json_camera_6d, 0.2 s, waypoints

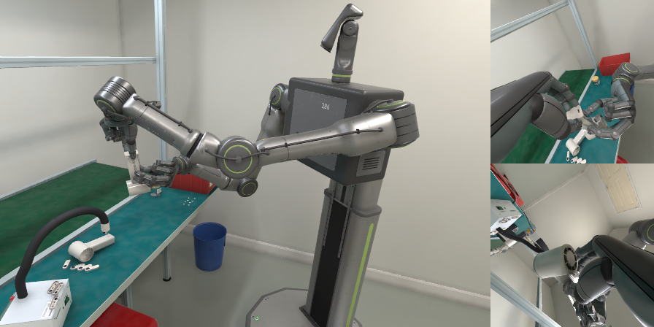R -350 31 990, -76 -15 -63, 52 43 -73, 23, tips 17 35 147, 28 75 149, 8 76 149, -12 51 67, -26 49 61. L -353 -39 946, -2 84 55, 45 50 -74, 25, tips 18 -35 148, 28 -77 149, 7 -78 149, -12 -50 67, -26 -49 61. Camera 731, 7 -94 -35
{"right": {"position": [-0.350, 0.031, 0.990], "rotation": [-0.381, 0.889, 0.255, 0.522, 0.434, -0.734], "gripper": 0.023, "thumb": [0.017, 0.035, 0.147], "index": [0.028, 0.075, 0.149], "middle": [0.008, 0.076, 0.149], "ring": [-0.012, 0.051, 0.067], "little": [-0.026, 0.049, 0.061]}, "left": {"position": [-0.353, -0.039, 0.946], "rotation": [0.891, -0.230, 0.391, 0.453, 0.496, -0.741], "gripper": 0.025, "thumb": [0.018, -0.035, 0.148], "index": [0.028, -0.077, 0.149], "middle": [0.007, -0.078, 0.149], "ring": [-0.012, -0.050, 0.067], "little": [-0.026, -0.049, 0.061]}}

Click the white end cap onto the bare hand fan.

{"right": {"position": [-0.350, 0.031, 0.990], "rotation": [-0.380, 0.889, 0.257, 0.521, 0.435, -0.734], "gripper": 0.008, "thumb": [0.020, 0.070, 0.134], "index": [0.025, 0.058, 0.143], "middle": [0.007, 0.059, 0.141], "ring": [-0.012, 0.050, 0.067], "little": [-0.026, 0.049, 0.061]}, "left": {"position": [-0.353, -0.033, 0.949], "rotation": [0.891, -0.231, 0.390, 0.453, 0.497, -0.740], "gripper": 0.010, "thumb": [0.022, -0.070, 0.133], "index": [0.026, -0.059, 0.142], "middle": [0.006, -0.059, 0.141], "ring": [-0.012, -0.051, 0.067], "little": [-0.026, -0.050, 0.061]}}
